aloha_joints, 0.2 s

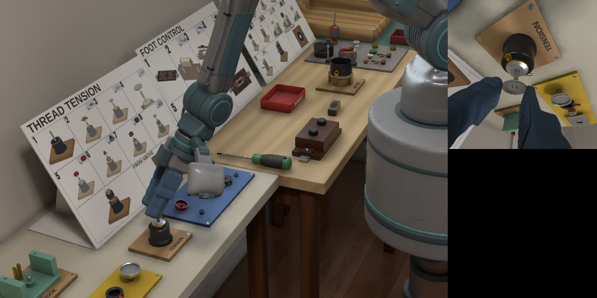R joints -42 46 114 -33 -15 29, 472 439 93, 31 46 -84, -74 67 9, 26. Torso joints 262. Camera -345 1442 915, 47 -74 -47, -86 -51 -5
[-0.728, 0.807, 1.983, -0.569, -0.257, 0.513, 0.29, 0.262]

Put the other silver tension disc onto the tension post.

[-0.730, 0.814, 1.982, -0.552, -0.262, 0.498, 0.22, 0.262]
